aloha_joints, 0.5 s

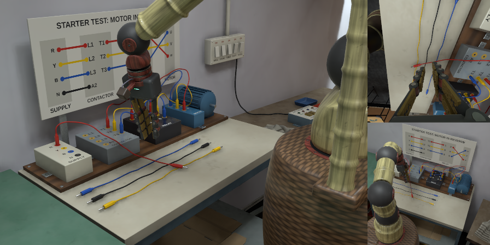R joints -21 -15 88 55 -17 55 107, 539 129 136, 7 -23 -97, 97 26 1, 20. Torso joints 303. Base. Camera -239 847 561, 63 -69 -35, -74 -67 -1
[-0.373, -0.266, 1.538, 0.951, -0.294, 0.952, 1.861, 0.15, 0.303, 0.000, 0.000, 0.000]

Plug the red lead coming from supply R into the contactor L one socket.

[-0.192, -0.405, 1.604, 1.071, -0.051, 0.836, 2.419, 0.15, 0.303, 0.000, 0.000, 0.000]
